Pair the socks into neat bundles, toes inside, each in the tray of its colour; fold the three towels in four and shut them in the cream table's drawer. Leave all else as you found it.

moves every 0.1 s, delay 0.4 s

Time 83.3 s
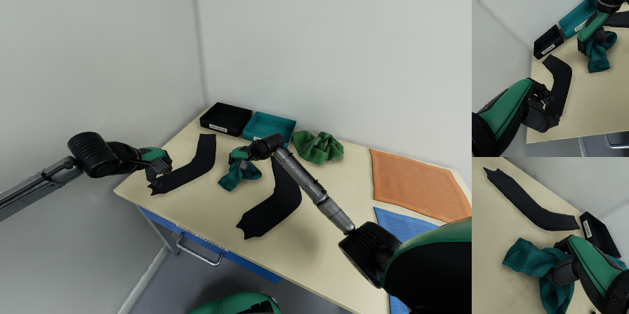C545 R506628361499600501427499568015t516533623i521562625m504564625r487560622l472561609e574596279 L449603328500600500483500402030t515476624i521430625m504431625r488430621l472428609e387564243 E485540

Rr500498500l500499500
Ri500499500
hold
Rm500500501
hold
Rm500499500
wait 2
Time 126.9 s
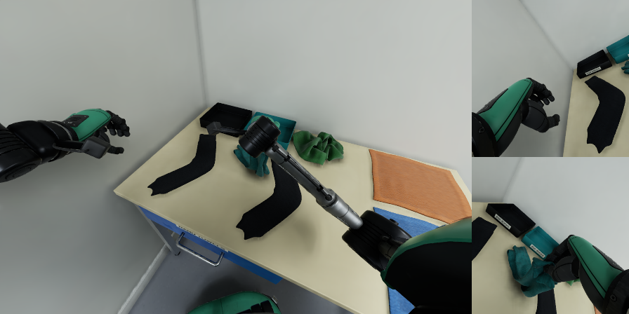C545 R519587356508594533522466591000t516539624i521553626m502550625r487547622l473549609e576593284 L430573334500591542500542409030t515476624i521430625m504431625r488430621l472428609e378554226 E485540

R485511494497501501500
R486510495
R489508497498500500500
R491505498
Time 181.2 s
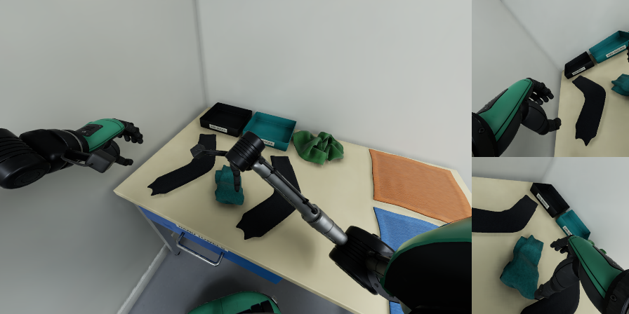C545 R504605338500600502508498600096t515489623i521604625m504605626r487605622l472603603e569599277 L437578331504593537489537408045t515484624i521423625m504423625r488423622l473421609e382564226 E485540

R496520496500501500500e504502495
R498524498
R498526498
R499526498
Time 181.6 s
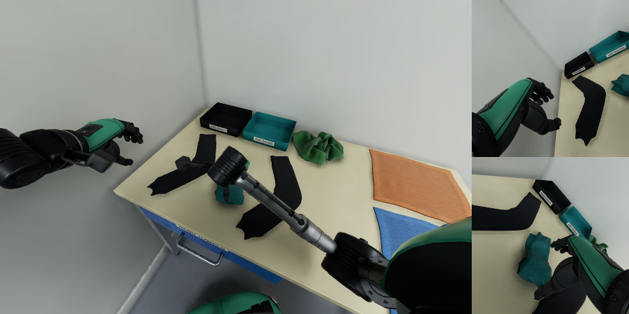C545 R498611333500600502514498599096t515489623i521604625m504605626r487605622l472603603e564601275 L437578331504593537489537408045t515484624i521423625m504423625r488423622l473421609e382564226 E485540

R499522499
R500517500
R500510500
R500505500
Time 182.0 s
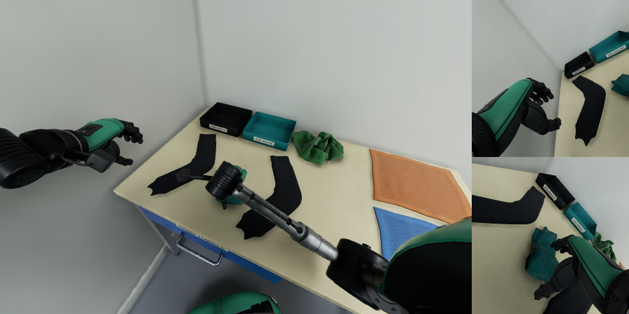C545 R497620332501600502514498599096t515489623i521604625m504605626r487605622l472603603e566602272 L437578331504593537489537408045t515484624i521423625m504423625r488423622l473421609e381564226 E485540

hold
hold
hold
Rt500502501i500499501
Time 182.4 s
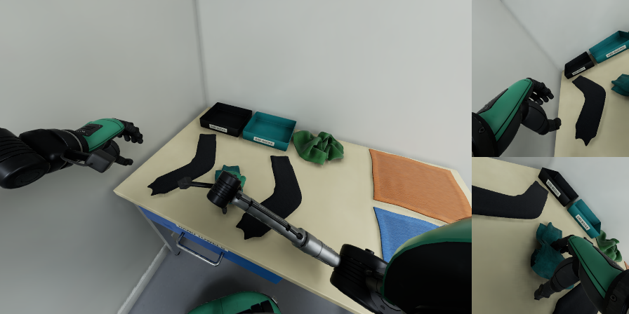C545 R497626332500600502514498599096t515489623i521604625m504605626r487605622l472603603e567603269 L437578331504593537489537408045t515484624i521423625m504423625r488423622l473421609e382564226 E485540

Rt500509501i500493501m500495500r500494500l500496502
Rt500515501i500488501m500489500r500488500l500491504
Rt500512501m500489500r500488500l500492504
Rm500489499r500488500l500495503
Ri500494499m500489500r500488500l500493503
Rt500501498i500491500m500488500r500488500l500491502
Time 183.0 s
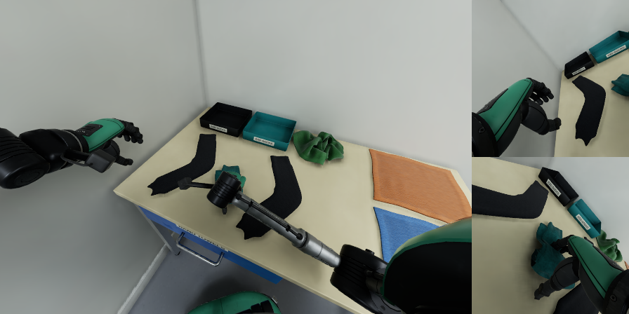C545 R497626332500600502514498599096t515491624i521601626m504604626r487604622l472602603e567603269 L437578331504593537489537408045t515484624i521423625m504423625r488423622l473421609e382564226 E485540

Rt500506499i500490500m500488500r500488500l500489502
Rt500508500i500490500m500488500r500488500l500488500
Rt500509500i500490500m500488500r500490500l500489500
Rt500510500i500488500m500495500r500495500l500490500
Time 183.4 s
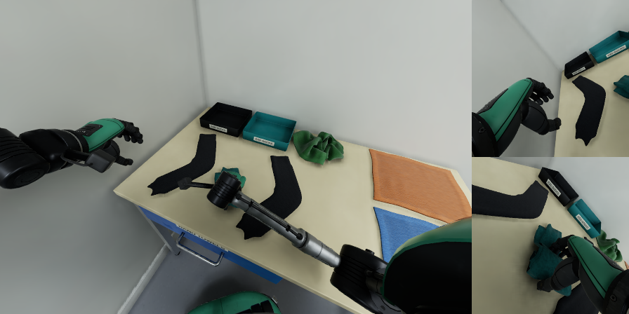C545 R497626332500600502514498599071t515504626i521591626m504589625r487588622l472593608e567603269 L437578331504593537489537408045t515484624i521423625m504423625r488423622l473421609e382564226 E485540

Rt500509500i500494500m500495500r500497500l500496500
Rt500510500i500495500l500497500
Rt501508498i500492498m500495499r500494500l500494500
Rt502524493i500482495m500490497r500491500l500490500
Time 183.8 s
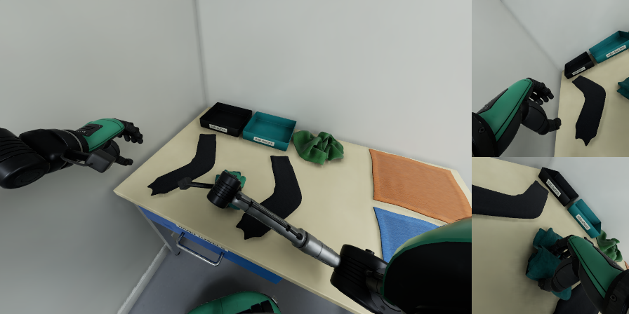C545 R497626332500600502514498599051t515511625i521578626m504575626r487573622l473578609e567603269 L437578331504593537489537408045t515484624i521423625m504423625r488423622l473421609e382564226 E485540

Rt503533488i499477493m500486496r500491500l500490500
Rt502522493i499486496m500491498
Rt501509498i499492499r500495500l500495500
Rt500504499i500494499m501497500r500495500l500496500
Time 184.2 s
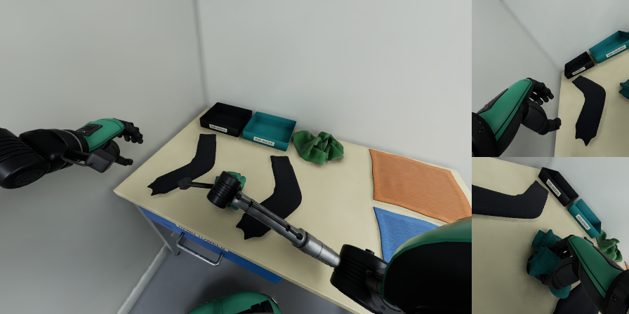C545 R497626332500600502514498599033t515521625i521570626m504570625r487569622l473572609e567603269 L437578331504593537489537408045t515484624i521423625m504423625r488423622l473421609e382564226 E485540

Rt500502500i500495499m500497500r500494499l500496500
Rt500501501i500495500m500497501r500495499l500496500
Rt499500501i500496500
Rt499500500i500497500r500497500l500497500
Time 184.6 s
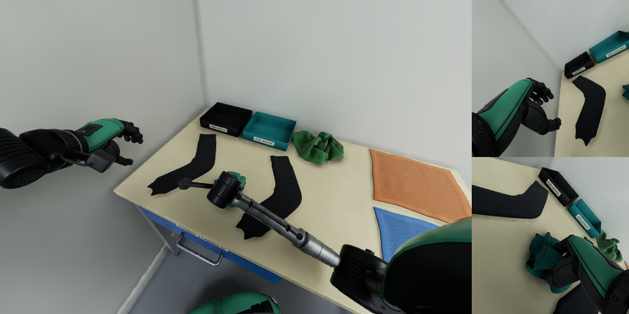C545 R497626332500600502514498599012t516533622i520560624m504561624r487561622l473562609e567603269 L437578331504593537489537408045t515484624i521423625m504423625r488423622l473421609e382564226 E485540

Rt499502500i500496500m500498500r500496500l500497500
Rt499502500i500497500
Rt499502500
Ri500497499m500498500r501497499l500498500
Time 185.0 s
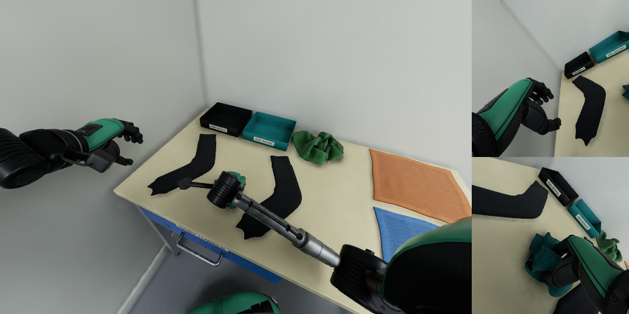C545 R497626332500600502514498599015t516529624i521559625m504559625r487556622l473557610e567603269 L437578331504593537489537408045t515484624i521423625m504423625r488423622l473421609e382564226 E485540

hold
hold
Rr500497500
hold
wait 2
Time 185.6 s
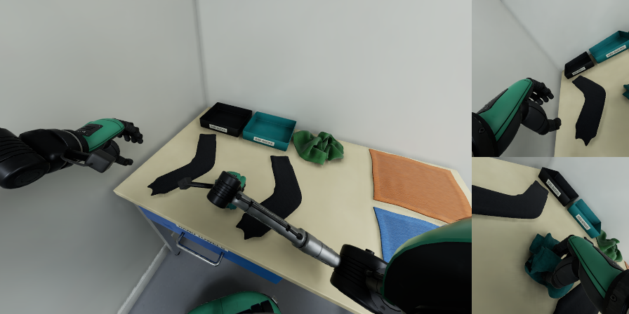C545 R497626332500600502514498599016t516526624i521557626m504557625r487553622l473553610e567603269 L437578331504593537489537408045t515484624i521423625m504423625r488423622l473421609e382564226 E485540

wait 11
R500495500
R501489500
R501481502500501500500
R501475503
R502472505500501500500
R503472507500501500500
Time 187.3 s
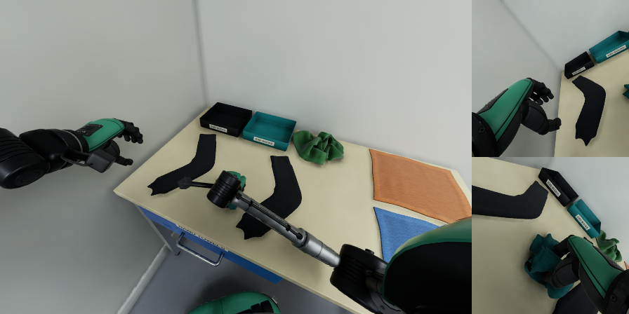C545 R497625332500600502514498599016t516526625i521557626m504557625r487551623l473553610e567603269 L437578331504593537489537408045t515484624i521423625m504423625r488423622l473421609e382564226 E485540

R505475510e496494514
R507480513500502500500e498493514
R510483518
R513484522501502500500
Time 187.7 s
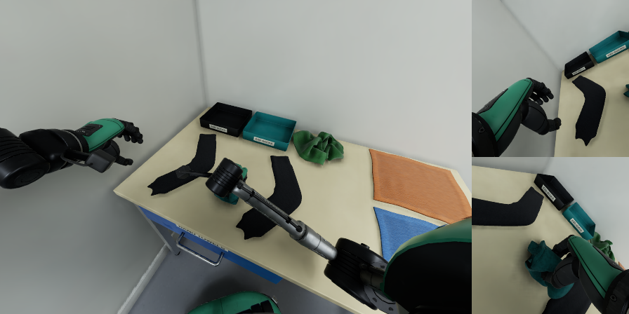C545 R498616333500600502515498599016t516526625i521557626m504557625r487551623l473553610e565602272 L437578331504593537489537408045t515484624i521423625m504423625r488423622l473421609e382564226 E485540

R516485525501502499500
R517486528501502500500
R518488530501502500500
R519490530501502500500
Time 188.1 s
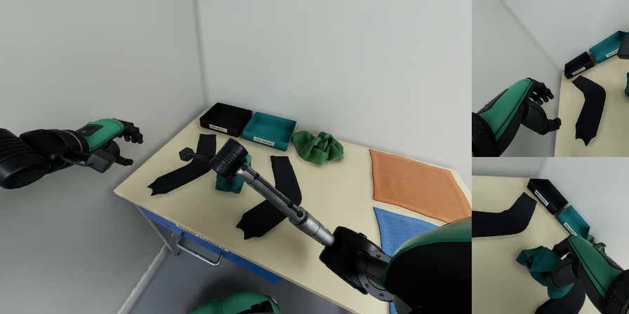C545 R501608339500600502517498598016t516526625i521557626m504557625r487551623l473553610e564600278 L436578331504593537489537408045t515484624i521423625m504423625r488423622l473421609e382564226 E485540

R520493529501503500500
R519496528
R518498527501502500500
R517499527501502500500
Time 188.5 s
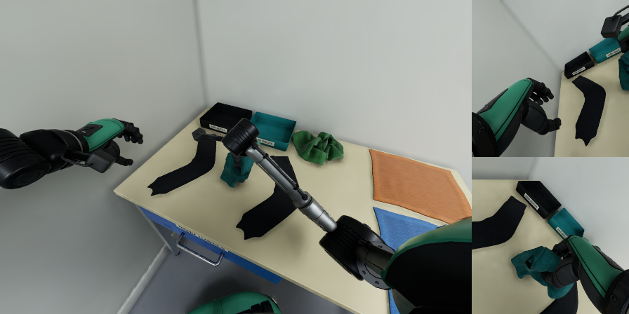C545 R507603351501600503520497598016t516526625i521557626m504557625r487551623l473553610e565597282 L437578331504593537489537408045t515484624i521423625m504423625r488423622l473421609e382564226 E485540

R517500526501502500500
R517502526501502499500
R517502526501502499500
R517503526501502500500
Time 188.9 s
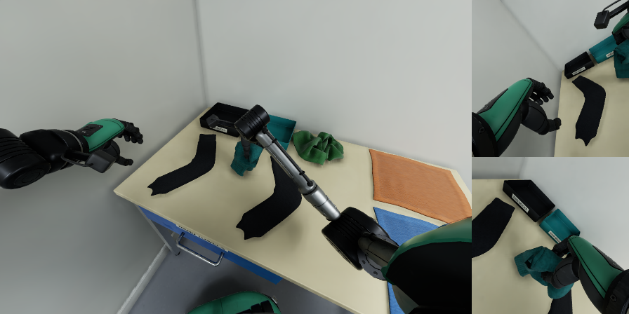C545 R515601362501600504523496597016t516526625i521557626m504557625r487551623l473553610e566594286 L437578331504593537489537408045t515484624i521423625m504423625r488423622l473421609e382564226 E485540

R518504526501502500500
R518506525501502500500
R517507523501502500500
R515507520
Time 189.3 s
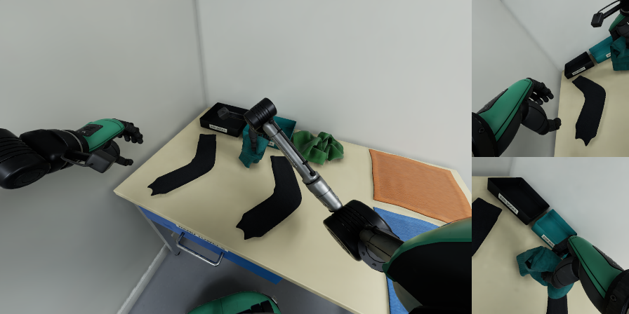C545 R522602373502600504526496597016t516526625i521557626m504557625r487551623l473553610e567591289 L437578331504593537489537408045t515484624i521423625m504423625r488423622l473421609e382564226 E485540

R511505516501501500500
R508504511500501500500
R504502505
hold
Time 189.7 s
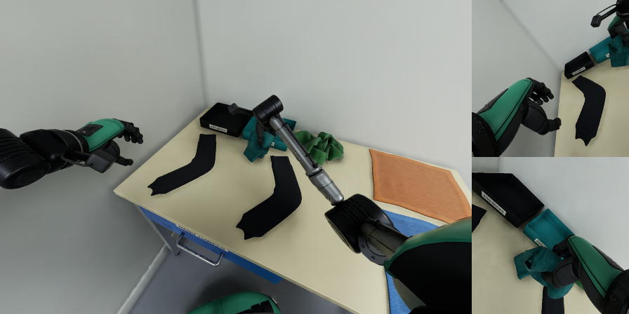C545 R528605383501600505528495596016t515526625i521557626m504557625r487551623l473553610e568589292 L437578331504593537489537408045t515484624i521423625m504423625r488423622l473421609e382564226 E485540

hold
hold
hold
hold
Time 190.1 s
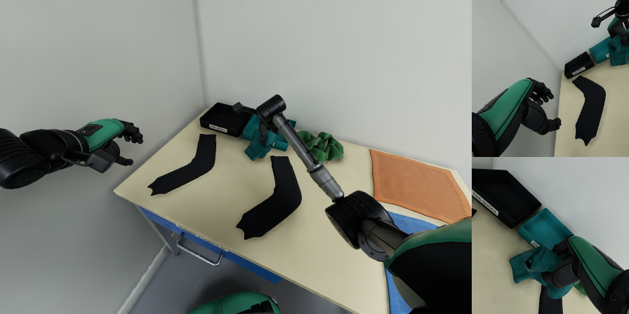C545 R531606386501600505529495596016t515526625i521557626m504557625r487551623l473553610e568588293 L437578331504593537489537408045t515484624i521423625m504423625r488423622l473421609e382564226 E485540

hold
R501496502
R503492504e503495505
R505487506
R507484507
R508481510
R510481511
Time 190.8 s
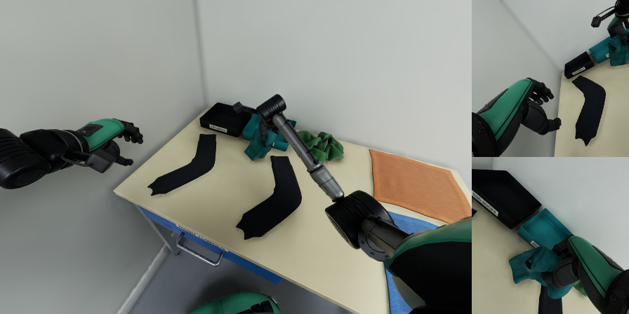C545 R531605387501600505529495596016t515526625i521557626m504557625r487551623l473553610e568588293 L437578331504593537489537408045t515484624i521423625m504423625r488423622l473421609e382564226 E485540

R510482513
R511485513
R511490514
R512495515
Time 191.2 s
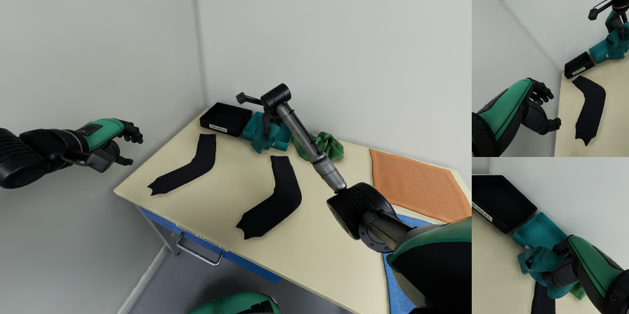C545 R534599390502600505529495596016t515526625i521557626m504557625r487551623l473553610e569584296 L437578331504593537489537408045t515484624i521423625m504423625r488423622l473421609e382564226 E485540

R513498517
R514499518
R515501519
R515502520
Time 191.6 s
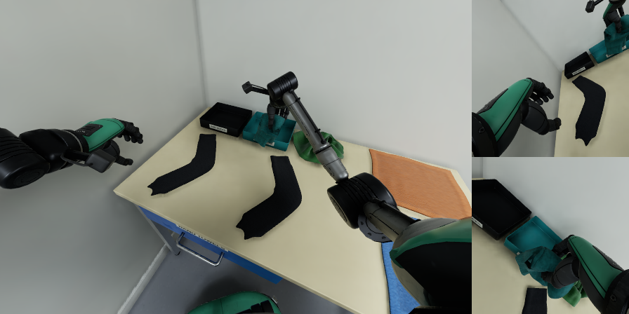C545 R539594396502600505529495596016t515526625i521557626m504557625r487551623l473553610e569580300 L437578331504593537489537408045t515484624i521423625m504423625r488423622l473421609e382564226 E485540

R514503520
R513503519
R512504518
R510505516502500500500
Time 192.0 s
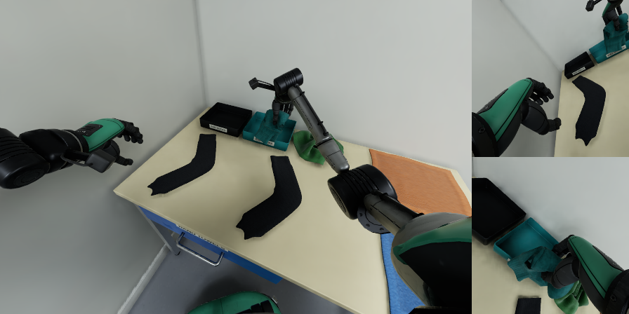C545 R544594403502600504529495596016t515526625i521557626m504557625r487551623l473553610e568576303 L437578331504593537489537408045t515484624i521423625m504423625r488423622l473421609e382564226 E485540

R507509514503500499500
R504512512504500499500
R502516510504501499500
R500517508504500499500
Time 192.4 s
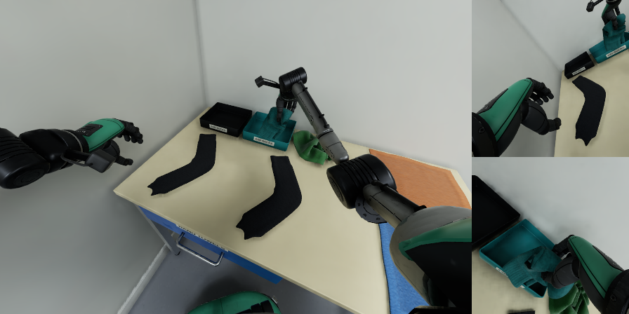C545 R549596411501600504529495596016t515526625i521557626m504557625r487551623l473553610e567572306 L437578331504593537489537408045t515484624i521423625m504423625r488423622l473421609e382564226 E485540

R499515506503500499500
R499510504502500499500
R499505502
hold
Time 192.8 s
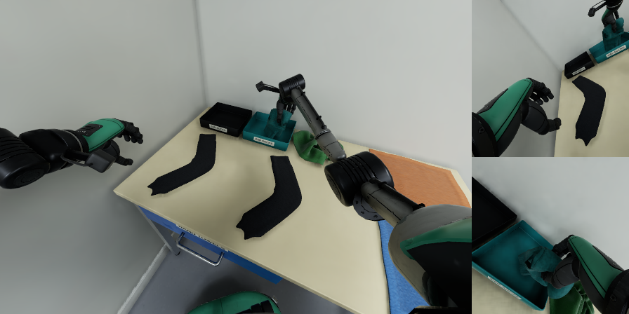C545 R551601416503600509529491595016t515526625i521557626m504557625r487551623l473553610e566571307 L437578331504593537489537408045t515484624i521423625m504423625r488423622l473421609e382564226 E485540

hold
hold
hold
R501500501501500500500
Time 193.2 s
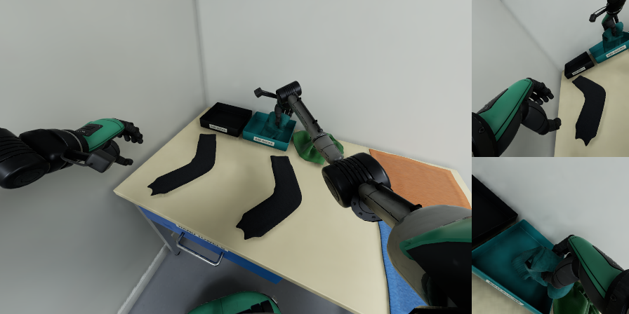C545 R550605417504599511529488595016t515526625i521557626m504557625r487551623l473553610e565572307 L437578331504593537489537408045t515484624i521423625m504423625r488423622l473421609e382564226 E485540

R500502502
R500505504502500499500
R499506506503500499500
R499508508503500499500
R499509508503500499500
R499511508504500499500
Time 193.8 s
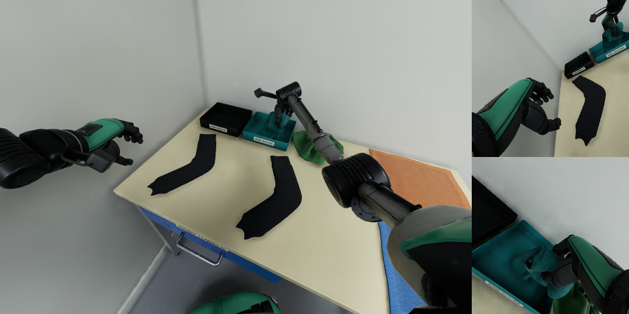C545 R551605418504599512529487595016t515526625i521557626m504557625r487551623l473553610e564572307 L437578331504593537489537408045t515484624i521423625m504423625r488423622l473421609e382564226 E485540

R499511507504500499500
R499511507504500499500
R499510507504500499500
R499511507503500499500
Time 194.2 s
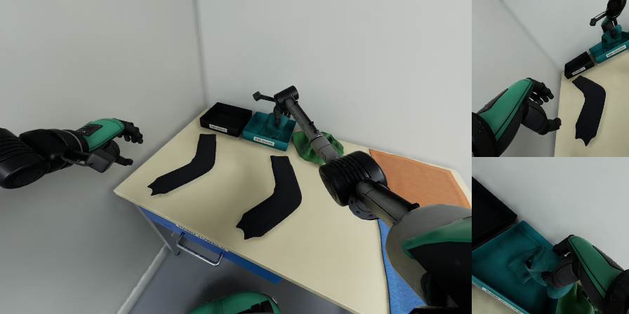C545 R550608421505599516529483594016t515526625i521557626m504557625r487551623l473553610e563571307 L437578331504593537489537408045t515484624i521423625m504423625r488423622l473421609e382564226 E485540

R499511507503500499500
R499512506
R499512505502500499500
R498511504502500499500
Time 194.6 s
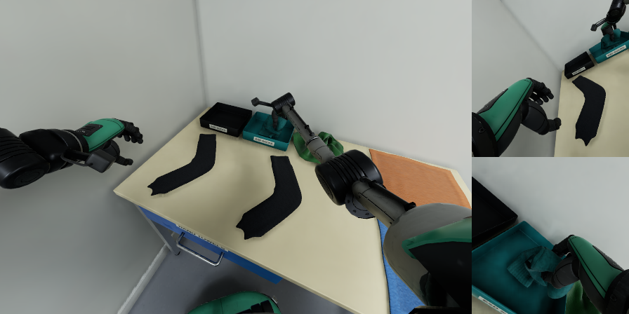C545 R550613424506598521528478593016t515526625i521557626m504557625r487551623l473553610e560571308 L437578331504593537489537408045t515484624i521423625m504423625r488423622l473421609e382564226 E485540

R499510503502500499500
R500507502502500500500
R500505502
R499503501501500500500
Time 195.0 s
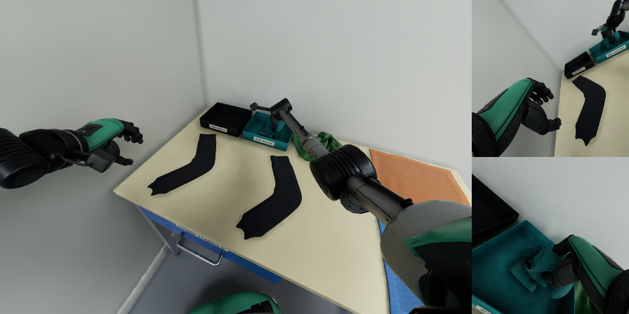C545 R549618427507597524528475593016t515526625i521557626m504557625r487551623l473553610e557568309 L437578331504593537489537408045t515484624i521423625m504423625r488423622l473421609e382564226 E485540

hold
hold
hold
hold
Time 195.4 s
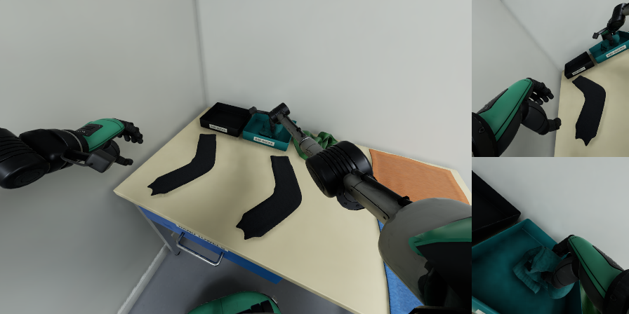C545 R549621428508596526528473592016t515526624i521557626m504557625r487551623l473553610e555567310 L437578331504593537489537408045t515484624i521423625m504423625r488423622l473421609e382564226 E485540

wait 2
R500500499499500500500t500501500i500501500m500502500r500503500l499503501
R500500498t499493500i501513501m500514501r499515501l497514502
R499500498498500501500t500485500i500524500m500524500r500526500l499528501
R500500497t500484500i500524499m500520500r500527499l500526500
R499499497498500501500t500487500i500516499m500516499r501517499l501518499
Rt500494499r501511499l502511498
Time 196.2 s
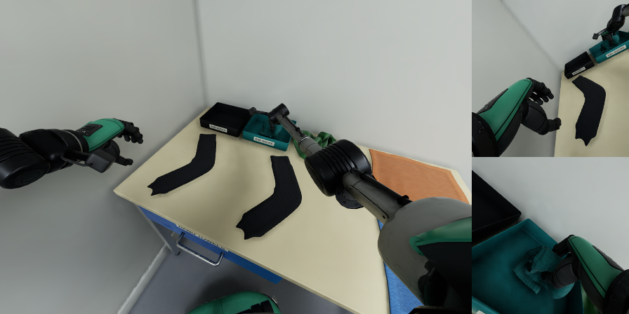C545 R549622428508596526528473592016t515526625i521558626m504557625r487552623l472553610e554566310 L437578331504593537489537408045t515484624i521423625m504423625r488423622l473421609e382564226 E485540

R499499498498500500500t500498500
R499500498498500500500
R499499498
R499499498499500501500
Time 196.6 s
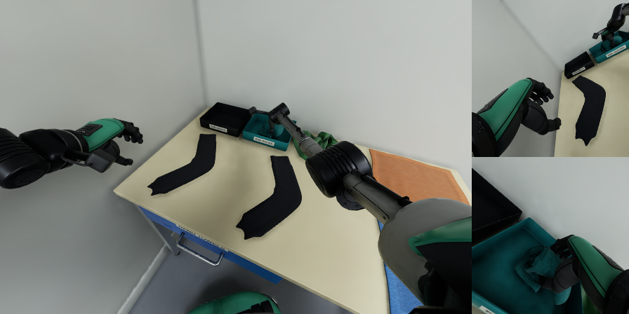C545 R549622427507597524528475593056t515510625i521583626m504580626r487580622l471582611e555567310 L437578331504593537489537408045t515484624i521423625m504423625r488423622l473421609e382564226 E485540

R500500497498500501500
R500500497
R500499497498500500500
R499499498
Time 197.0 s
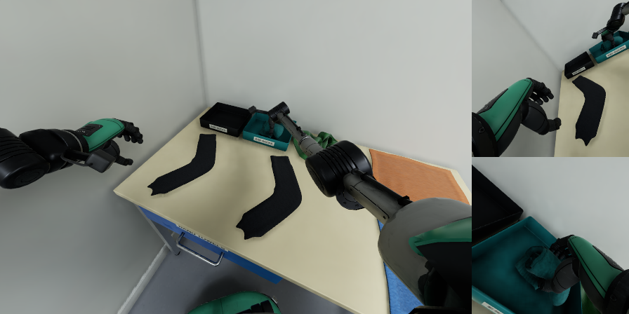C545 R548621426507597522528477593062t515508625i521585626m504585625r488585622l473588610e555567310 L437578331504593537489537408045t515484624i521423625m504423625r488423622l473421609e382564226 E485540

R499499498498500501500
R499500498498500501500
R499499498
R499499498498500500500
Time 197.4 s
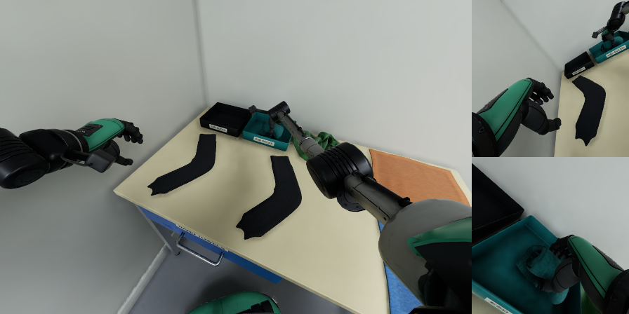C545 R548621425506598520528479594062t515508625i521585626m504585625r488585622l473588610e555568310 L437578331504593537489537408045t515484624i521423625m504423625r488423622l473421609e381564226 E485540

R500499497
R500499498498500501500
R500501498
hold
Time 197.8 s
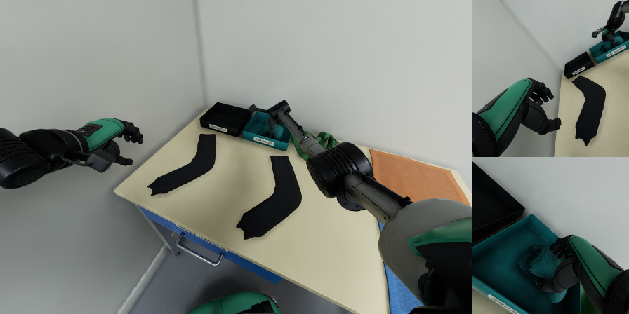C545 R548621424505598517529482594062t515508625i521585626m504585625r488585622l473588610e555567310 L437578331504593537489537408045t515484624i521423625m504423625r488423622l473421609e382564226 E485540

hold
hold
R500494500
R500488499
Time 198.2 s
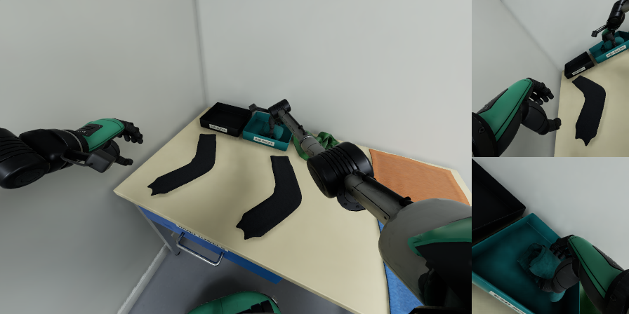C545 R548621424504599515529484594062t515508625i521585626m504585625r488585622l473588610e555567310 L437578331504593537489537408045t515484624i521423625m504423625r488423622l473421609e382564226 E485540

R500481498
R500477497
R499474496
R498474495
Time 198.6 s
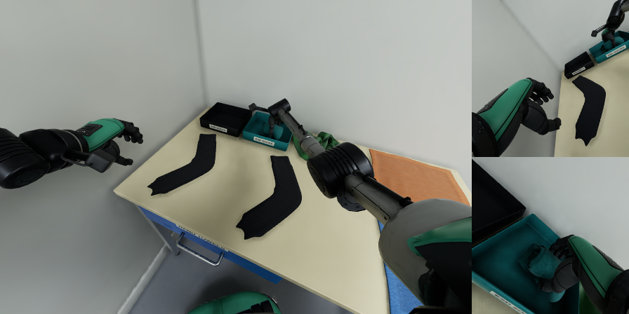C545 R547620423504599515529484595062t515508625i521585626m504585625r488585622l473588610e556567310 L437578331504593537489537408045t515484624i521423625m504423625r488423622l473421609e382564225 E485540

R498476492499497500500
R500479489497495500500
R501481484497494501500e517507494
R502481480497495501500e520508492
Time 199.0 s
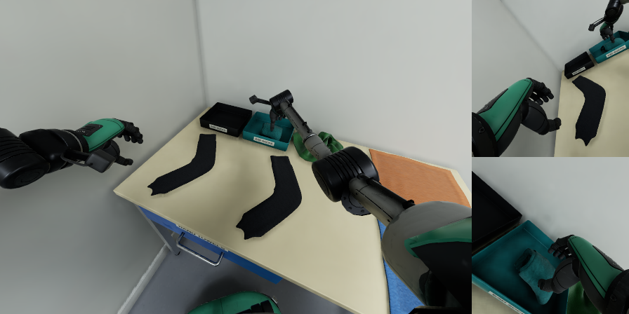C545 R547611422505599515529484594062t515508625i521585626m504585625r488585622l473588610e559569309 L437578331504593537489537408045t515484624i521423625m504423625r488423622l473421609e381564226 E485540

R502484475497494501500
R503485472496494501500
R504487468496494501500
R504489465497494500500
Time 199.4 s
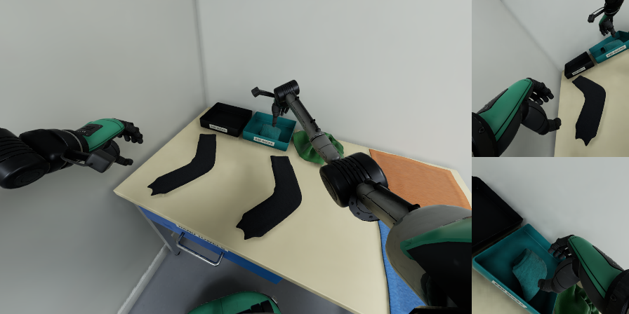C545 R547603417503599513523487596062t515508625i521585626m504585625r488585622l473588610e563572307 L437578331504593537489537408045t515484624i521423625m504423625r488423622l473421609e382564225 E485540

R504492464497495500500
R505495467497496501500
R504497474497497501500
R502499481498497501500
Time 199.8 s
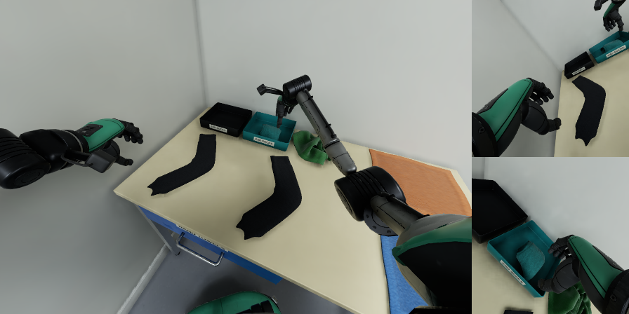C545 R548597405502600509515491598062t515508625i521585626m504585625r488585622l473588610e572577302 L437578331504593537489537408045t515484624i521423625m504423625r488423622l473421609e382564226 E485540

R501500490
hold
hold
hold
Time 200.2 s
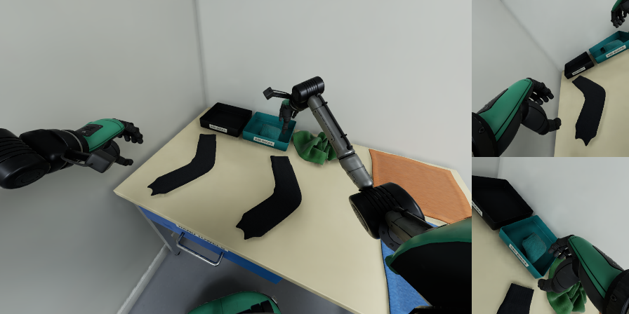C545 R550595393501600506510494599062t515508625i521585626m504585625r488585622l473588610e580581295 L436578331504593537489537408045t515484624i521423625m504423625r488423622l473421609e381564226 E485540

hold
L503503503500501500500t500505500i500494500m500494500r500494500l500494500
L506507507498502500500t500507500i500492500m500493500r500492500
L510512513496503501500l500496500
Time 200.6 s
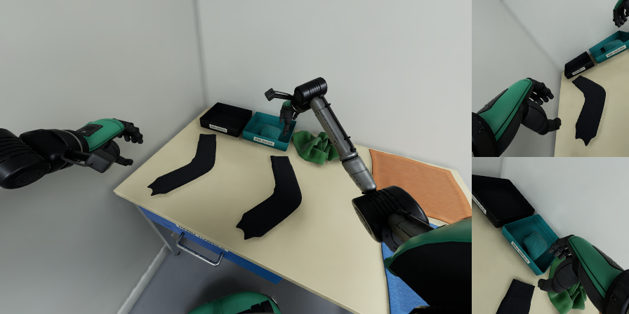C545 R550595392500600506509494599062t515508625i521585626m504585625r488585622l473588610e581582293 L436578331504593537489537408045t515484624i521423625m504423625r488423622l473421609e382564226 E485540

L514516517495504501500i500497500r500497500l500497500
L518520521494505502500
L520522523493506502500
L521523524493507502500
L521524525493507502500
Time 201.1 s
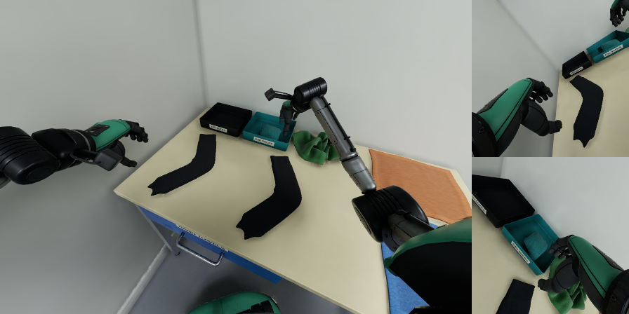C545 R550595392500600506509494599062t515508625i521585626m504585625r488585622l473588610e581582294 L439580334505594534486535407058t515489624i521416625m504417625r488416622l473415609e383566229 E485540

L521524525493507502500
L521524525493506502500
L521523524493506501500
L522523525494505502500
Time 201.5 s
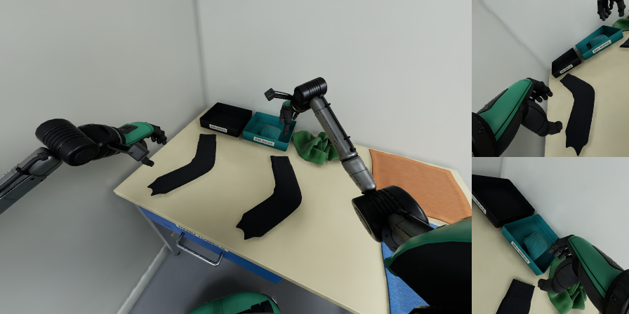C545 R550595392500600506509494599062t515508625i521585626m504585625r488585622l473588610e581582294 L446589342505597525478525406059t515490624i521416625m504416625r488415622l473413609e390571241 E485540

L524522528495505502500
L526522530496504502500
L526521530496504502500
L524522527496504502500
